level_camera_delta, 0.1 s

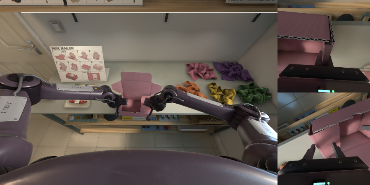R 78 629 340, -8 89 44, -94 -22 27, 58. L -131 676 396, 4 87 49, -100 0 9, 9. Base. Head 0 54. Camera 1561, 0 81 58, 100 0 0

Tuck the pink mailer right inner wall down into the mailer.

R493509519506486488494 L498510499504501500491 B500500500
